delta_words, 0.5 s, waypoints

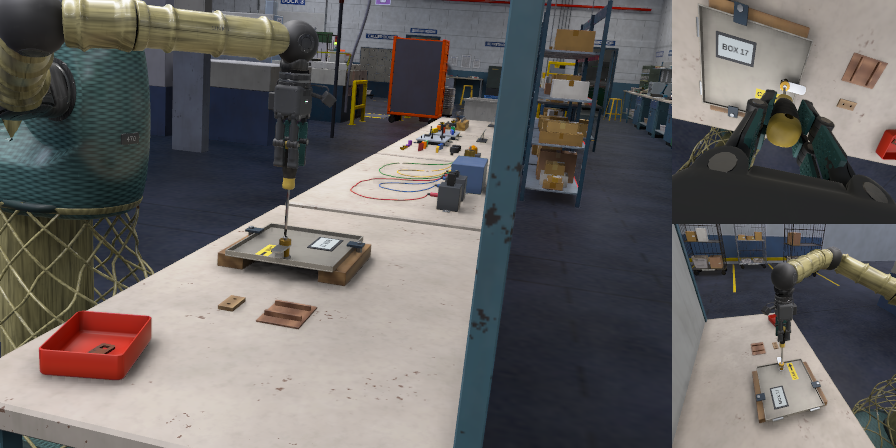R -80 214 1401, 0 100 1, -30 1 -95, 31. Camera 466, 2 24 97, 100 -7 0

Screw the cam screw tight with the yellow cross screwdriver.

R right 1 down 8 cw 26 close 9
